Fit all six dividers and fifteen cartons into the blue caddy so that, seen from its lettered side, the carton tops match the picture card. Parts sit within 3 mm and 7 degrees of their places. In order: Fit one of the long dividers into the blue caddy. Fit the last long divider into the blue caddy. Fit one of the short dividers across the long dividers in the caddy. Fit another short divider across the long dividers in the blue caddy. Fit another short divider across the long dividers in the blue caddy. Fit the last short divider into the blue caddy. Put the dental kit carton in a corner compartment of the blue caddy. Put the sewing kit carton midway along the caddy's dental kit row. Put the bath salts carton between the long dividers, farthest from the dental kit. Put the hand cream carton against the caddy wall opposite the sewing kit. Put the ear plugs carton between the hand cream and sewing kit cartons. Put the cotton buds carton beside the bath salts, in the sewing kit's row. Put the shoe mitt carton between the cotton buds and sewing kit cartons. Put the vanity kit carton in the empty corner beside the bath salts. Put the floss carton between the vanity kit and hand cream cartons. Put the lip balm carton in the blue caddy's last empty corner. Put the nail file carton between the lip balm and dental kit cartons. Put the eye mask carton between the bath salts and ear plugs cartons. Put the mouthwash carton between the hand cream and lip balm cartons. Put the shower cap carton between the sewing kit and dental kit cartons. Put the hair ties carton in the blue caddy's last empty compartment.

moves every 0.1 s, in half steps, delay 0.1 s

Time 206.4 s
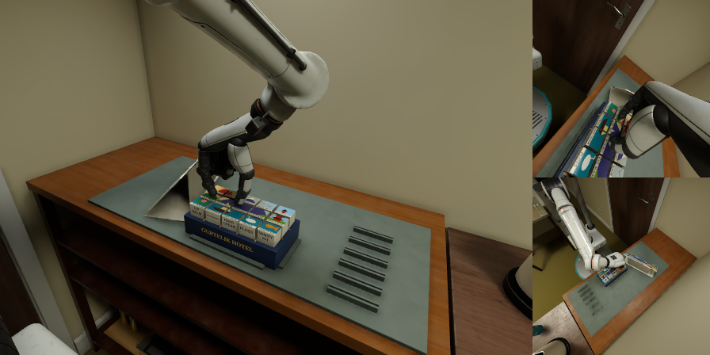C527 R482581387499600502411498545029t521530677i521600678m509561605r486557592l470556582e456480300

R499446498t500502500
R496426493t500499500i500502500
R486416473t500493500i500508500
R474414449498500501500t500490500i500511500
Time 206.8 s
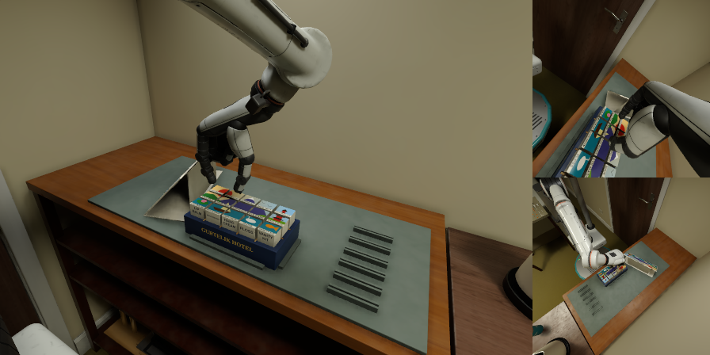C527 R481571387499600502411498545029t521531677i522601678m509562605r486557594l470556584e453479297

R463418428
R457424419
R465446433
R478470456
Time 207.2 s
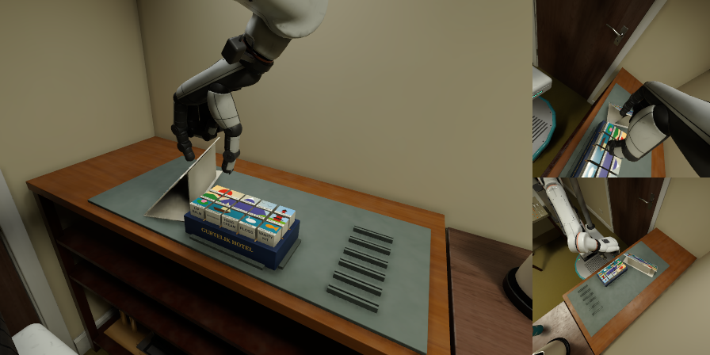C527 R474553373500600503411498545043t521522677i521611678m509562605r486557594l470556584e442476282

R490490480
hold
R500500500
hold
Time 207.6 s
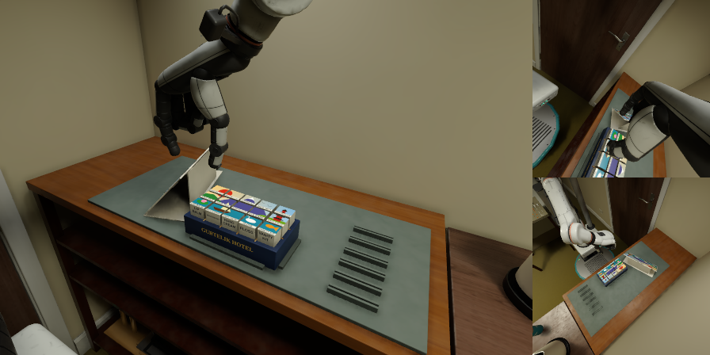C527 R471549367499600502411498545044t521522677i521612678m509562605r486557594l470556584e438476277

hold
hold
hold
hold
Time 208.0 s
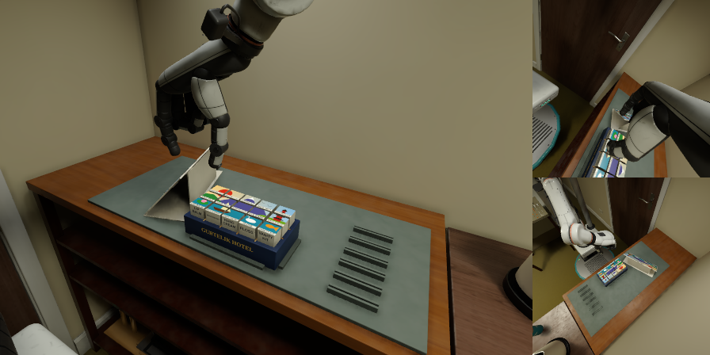C527 R471549367499600501411499545044t521522677i521612678m509562605r486557594l470556584e438476278

hold
hold
hold
hold
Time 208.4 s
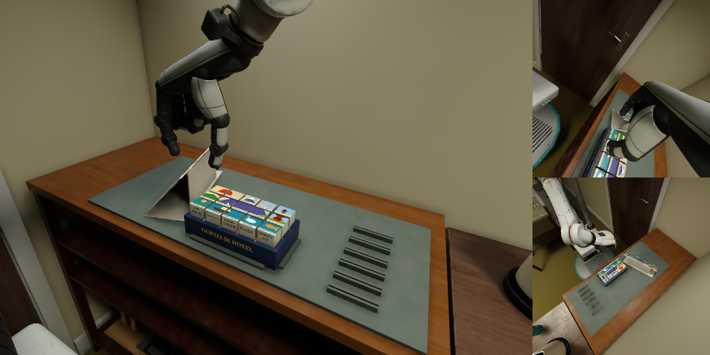C527 R471549367499600501411499545044t521522677i521612678m509562605r486557594l470556584e438476278

hold
hold
hold
hold
